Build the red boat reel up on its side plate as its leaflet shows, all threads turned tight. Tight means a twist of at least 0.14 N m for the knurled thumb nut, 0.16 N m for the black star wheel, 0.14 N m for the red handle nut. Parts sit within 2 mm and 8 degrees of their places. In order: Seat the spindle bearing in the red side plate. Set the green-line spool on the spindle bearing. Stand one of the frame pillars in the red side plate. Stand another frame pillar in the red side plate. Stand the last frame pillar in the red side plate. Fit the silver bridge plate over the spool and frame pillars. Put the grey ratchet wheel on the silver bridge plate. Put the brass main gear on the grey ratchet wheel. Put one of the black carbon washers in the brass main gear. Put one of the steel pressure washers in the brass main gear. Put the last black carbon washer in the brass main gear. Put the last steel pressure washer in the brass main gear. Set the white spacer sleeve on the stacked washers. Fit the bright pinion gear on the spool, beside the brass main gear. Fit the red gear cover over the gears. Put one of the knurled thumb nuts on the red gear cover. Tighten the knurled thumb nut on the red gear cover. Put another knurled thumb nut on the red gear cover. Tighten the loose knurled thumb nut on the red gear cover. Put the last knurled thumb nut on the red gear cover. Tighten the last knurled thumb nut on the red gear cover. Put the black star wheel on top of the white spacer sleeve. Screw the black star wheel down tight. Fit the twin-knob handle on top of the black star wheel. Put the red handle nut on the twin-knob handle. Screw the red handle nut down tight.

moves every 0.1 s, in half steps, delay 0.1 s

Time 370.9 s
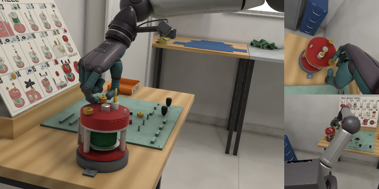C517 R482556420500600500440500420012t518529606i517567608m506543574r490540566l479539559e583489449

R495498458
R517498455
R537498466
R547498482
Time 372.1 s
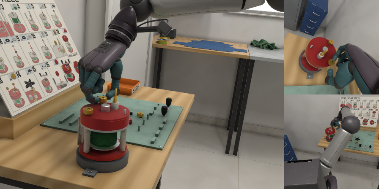C517 R482556420500600500440500420012t517529606i517567608m506543574r490540566l479539559e583489449

R495498458
R517498455
R537498466i500500499
R547498482t503502500
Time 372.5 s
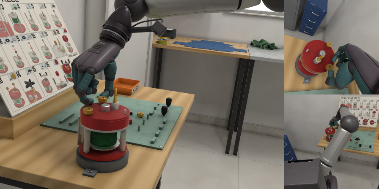C517 R480556416500600500439500421013t514526607i517565608m506543574r490540566l479539559e580489447

R548498497
R531500520t504503498
R511500540t501501499
R489500542
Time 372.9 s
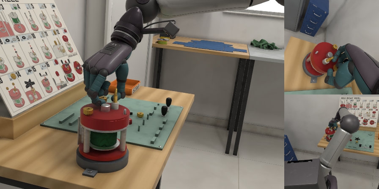C517 R486556416500600500440500420011t518529606i518566607m506543574r490540566l479539559e586486447

R467500532t499499500
R456498518i500499500
R456500501i500496500
R472500477
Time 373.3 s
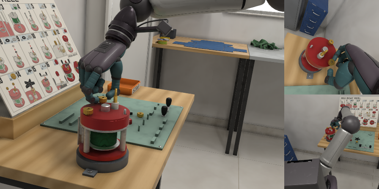C517 R482556420500600500440500420012t518528606i517567608m506543574r490540566l479539559e583489449

R495498458
R517498455e509488492
R537498466i500500499
R547498479
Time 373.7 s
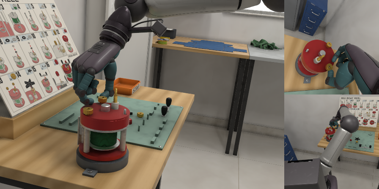C517 R480556416500600500439500421013t514527607i518565608m506543574r490540566l479539559e580489447

R548498497t504502500
R531498520t503503499
R511500542t501501500
R487500544
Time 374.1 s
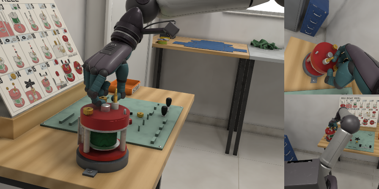C517 R486556416500600500440500420011t518529606i518566607m506543574r490540566l479539559e586486448

R467500532t499499500
R456500518
R458500500
R472498477i500496499
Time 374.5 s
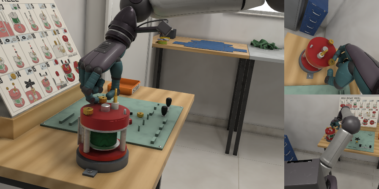C517 R482557420500600500440500420012t518528606i517567608m506543574r490540566l479539559e583489449

R495498458
R516498456i500499500
R537498466
R541498473t502502500
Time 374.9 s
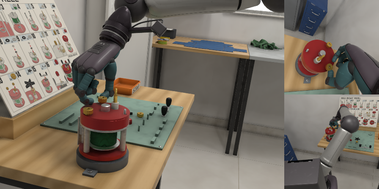C517 R480557416500600500439500421013t514527607i518565607m506543574r490540566l479539559e580489448

R534498478t504502499
Rt503503499
Rt501501499
hold
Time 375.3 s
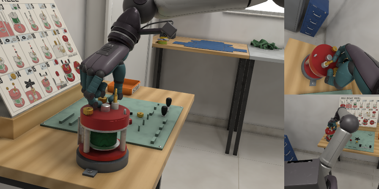C517 R485557413500600500440500420011t518529606i518565608m506543574r490540566l479539559e584486447

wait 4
R501500501
hold
hold
R513498513
R520498526
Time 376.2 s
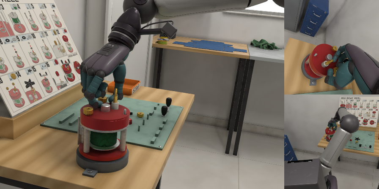C517 R485557413500600500439500420011t518529606i518565608m506543574r490540566l479539559e584486447

R514498540
R497498545
R476500538
R459500527
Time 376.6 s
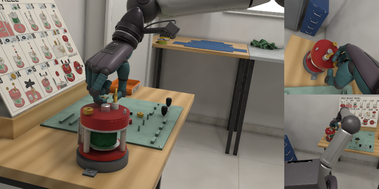C517 R486556418500600499440500420012t518529606i518567608m506543574r490540566l479539559e586487449

R455500511
R462500490
R483500466i500497499
R504498453i500499500
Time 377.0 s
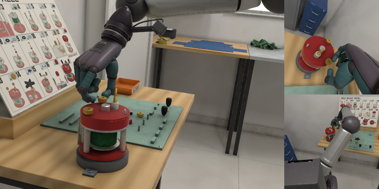C517 R480557420500600500440500420011t518529606i518566608m506543574r490540566l479539559e581490449

R528498461
R543498472
R548498489
R541498507t503501500
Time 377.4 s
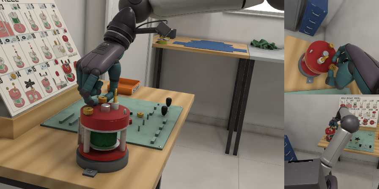C517 R483557415500600499439500420012t517527607i518565608m506543574r490540566l479539559e582488447

R521498533
R498498544t499500500
R476500538t499500500
R460500525
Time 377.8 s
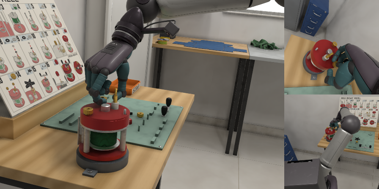C517 R486556418500600499440500420012t518528606i518567608m506543574r490540566l479539559e586486448

R455500511
R463500491
R485500467
R506498455e499494490
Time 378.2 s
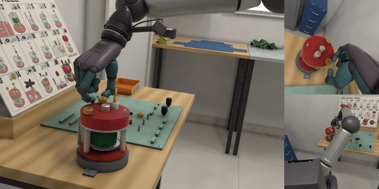C517 R480557420500600500439500420011t517528607i518566608m506543574r490540566l479539559e581490449

R528498461
R543498472
R548498489t503501499
R541498507t504502499
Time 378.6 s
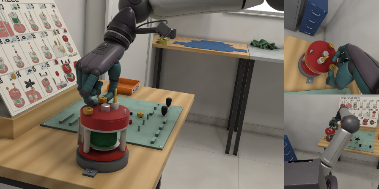C517 R483557415500600500439500420013t516527607i518565608m506543574r490540566l479539559e582488448

R521498533
R500500545t500501500
R476500538t499500500
R460500525
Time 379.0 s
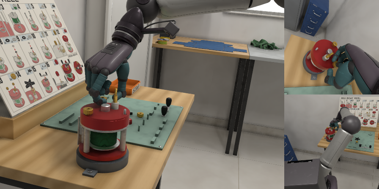C517 R486557418500600499440500420011t518529606i518567608m506543574r490540566l479539559e586487449

R455500511
R463500491
R483498466
R506498455
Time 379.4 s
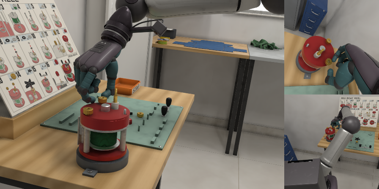C517 R480557419500600500440500420011t517529606i518566608m506543574r490540566l479539559e581490449

R527498459
R544498473
R548498489t504501500
R541498507t505501499
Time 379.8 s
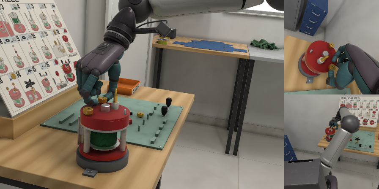C517 R483557415500600500439500420012t515527607i518565608m506543574r490540566l479539559e582488448

R521500533t502501499
R498500544
R476500538t499500500
R460500525
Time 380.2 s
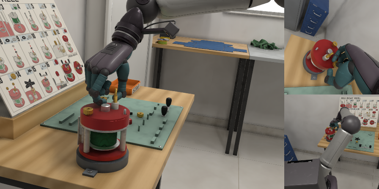C517 R486557418500600499440500420012t518529606i518567608m506543574r490540566l479539559e586487449

R455500511
R463500491
R483498466
R506498455
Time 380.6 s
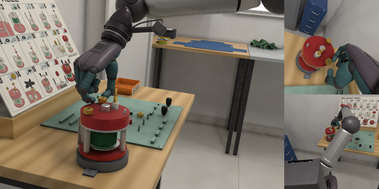C517 R480557420500600500440500420011t518528606i518566608m506543574r490540566l479539559e581490449

R528498461
R544498473
R548498489
R541498507t504502499
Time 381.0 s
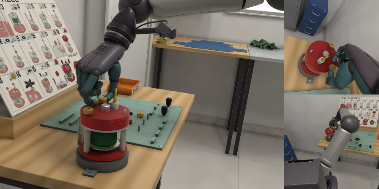C517 R483557415500600500439500420012t516527607i518565608m506543574r490540566l479539559e582488447

R521498533
R498498544t500500499
R476500538t499500500
R460500525
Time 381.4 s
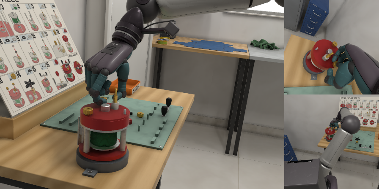C517 R486557418500600499440500420012t518529606i518567608m506543574r490540566l479539559e586487448

R455500511
R463500491e465520498
R485498467
R506498455
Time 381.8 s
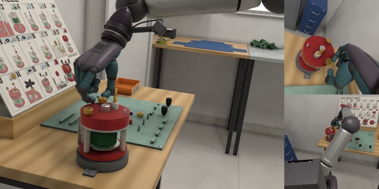C517 R480557420500600500440500420011t517529606i518566608m506543574r490540566l479539559e581490449

R527498459
R543498472
R545500489
R535498507t504501499
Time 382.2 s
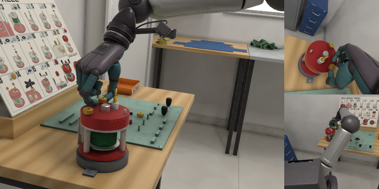C517 R483557415500600500439500420012t515527607i518565608m506543574r490540566l479539559e582488448

R511500526t502501499
R493500530t501500500
R484500515
R484498501t499500500
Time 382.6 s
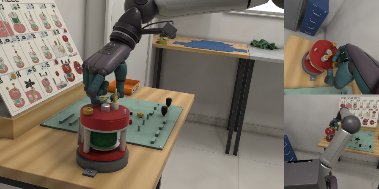C517 R485557417500600500440500420011t518528606i518566608m506543574r490540566l479539559e585487449

hold
R494498497
hold
hold
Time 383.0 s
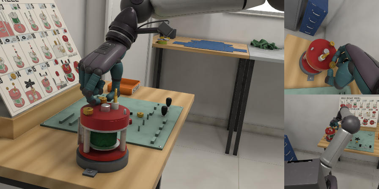C517 R483557417500600500439500420011t517528606i518565608m506543574r490540566l479539559e583488449

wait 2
R497498508
R493498516
R480498511
R475500497
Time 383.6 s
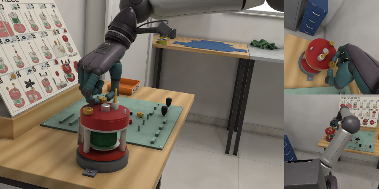C517 R482557418500600500440500420011t517528606i518565608m506543574r490540566l479539559e582489449

R486500477
R504500465
R527498465
R543498475
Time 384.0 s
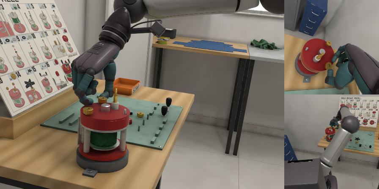C517 R479557417500600500439500420012t516528607i518565608m506543574r490540566l479539559e580490448

R548498489t504501499
R541498507
R521498533
R500500545
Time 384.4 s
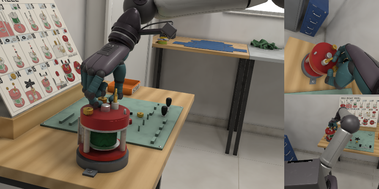C517 R485557415500600500440500420011t518528606i518565608m506543574r490540566l479539559e585487448

R477500540t499500500
R460500525
R455500511
R462500490
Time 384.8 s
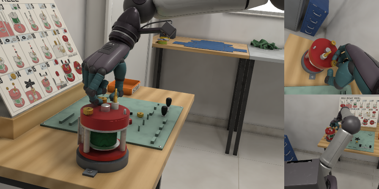C517 R484557419500600500440500420013t517528606i517569609m506543574r490540566l479539559e584489449

R483498466
R506498455
R528498461
R544498473
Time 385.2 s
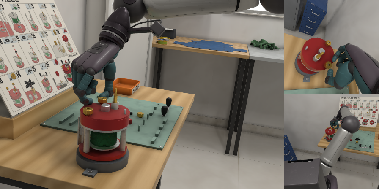C517 R479557417500600500439500420011t517528606i518565608m506543574r490540566l479539559e580490448

R548498489t504501500
R541498507
R521498533
R498498544
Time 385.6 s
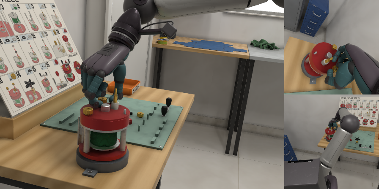C517 R485557415500600500440500420011t518528607i518565608m506543574r490540566l479539559e585486448

R476500538t499500500
R460500525
R455500511
R463500491
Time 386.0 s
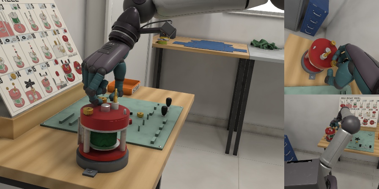C517 R484557419500600500440500420013t518528607i517569609m506543574r490540566l479539559e584488449

R485500467
R506498455e499494490
R527498459
R543498472
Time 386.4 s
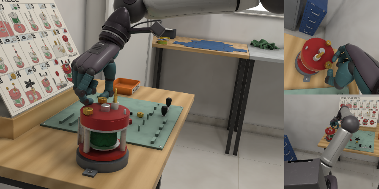C517 R479557417500600500439500420011t517528607i518565608m506543574r490540566l479539559e580490448

R548498489t503501499
R542498506t504502499
R521498533
R500500545t501500500
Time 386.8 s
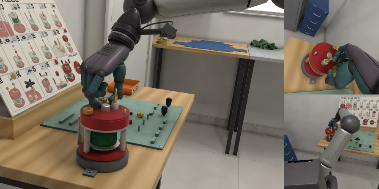C517 R485557414500600500440500420011t517528607i518565608m506543574r490540566l479539559e585487448

R477500540
R462500527t500499500
R455500511t499500500
R462500490
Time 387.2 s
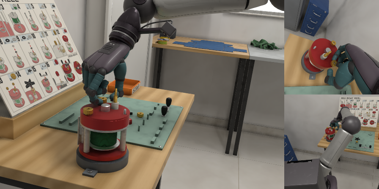C517 R484557419500600500440500420013t518528606i517569609m506543574r490540566l479539559e584489450

R483498466i500497499
R504498456i500499500
R528498461i499500500
R544498473i500501500
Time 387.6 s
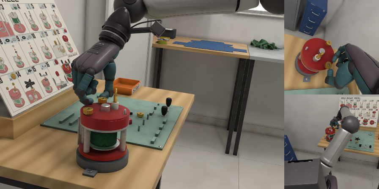C517 R479557417500600500440500420011t517528607i518565608m506543574r490540566l479539559e580490448

R548498489t503501499
R541498507t504502499
R521500533t502501499
R500500545i500499500
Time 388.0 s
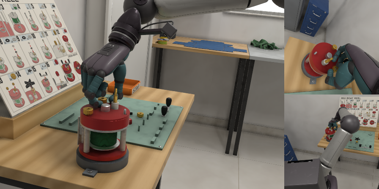C517 R485557415500600500440500420012t517528606i518566608m506543574r490540566l479539559e585487448

R476500538t499500500
R460498525
R455500511
R462500490i500495498
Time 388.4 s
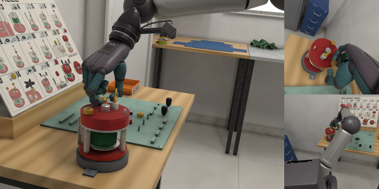C517 R484557419500600500440500420013t517529606i517569609m506543574r490540566l479539559e584489449

R483498466
R504498453i500499500
R528498461
R544498473t501500500i500501500
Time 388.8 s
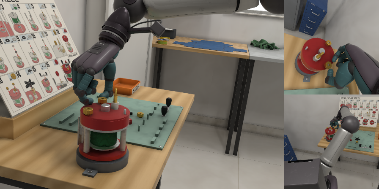C517 R479557417500600500439500420011t517528606i518565607m506543574r490540566l479539559e580490448

R548498489
R541498507t505501499
R521498533t502501499
R500498545
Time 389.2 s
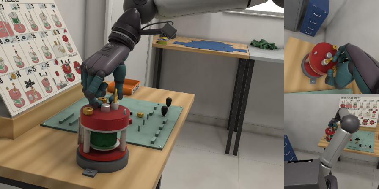C517 R485557415500600500440500420012t517528606i518566607m506543574r490540566l479539559e585486448

R477500540t499500500
R460500525i500499500
R453500510
R460500491i500495499
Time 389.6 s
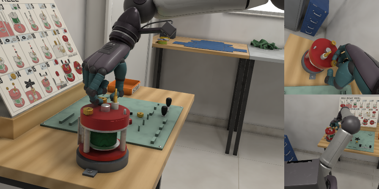C517 R484557419500600500440500420013t518528606i518570608m506543574r490540566l479539559e584488449

R483498466e482506493
R506498455i500499500
R528498461
R544498473
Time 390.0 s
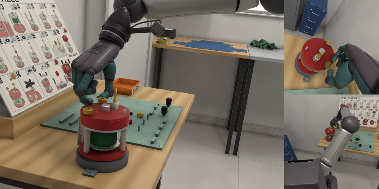C517 R479557417500600500440500420012t517527606i518565608m506543574r490540566l479539559e580490448

R548498489t503502500
R541498507t504502499
R521500533
R500500545t500500499
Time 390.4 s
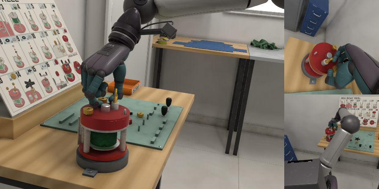C517 R485557415500600500440500420011t517528607i518565608m506543574r490540566l479539559e585487448

R476498538
R460498525t499500500
R453500513
R460500494i499496499
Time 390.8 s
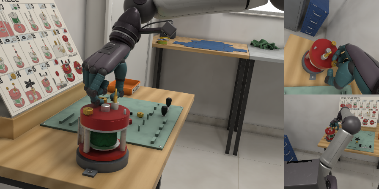C517 R484557418500600500440500420013t518528606i518569609m506543574r490540566l479539559e584489450

R483500466
R506498455
R527498459
R541498470i500500499
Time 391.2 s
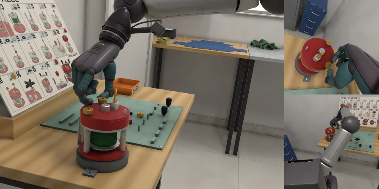C517 R479557417500600500440500420012t517528606i517565608m506543574r490540566l479539559e580490448

R538498476t503502500i500500499
Rt505503499i500501500
Ri500500501
R506500500t501501500
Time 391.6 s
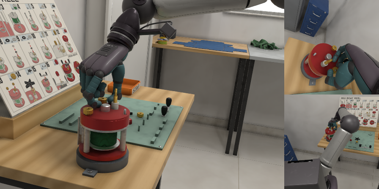C517 R484557413500600500440500420012t517528607i517566607m506543574r490540566l479539559e584487447

Rt499500500
hold
R503498503t499499500
R507498513
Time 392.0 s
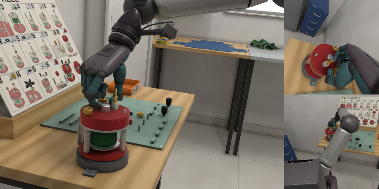C517 R485557413500600500440500420011t518529606i517566608m506543574r490540566l479539559e584487447

R511498526
R503498531
R490498530
R483500517
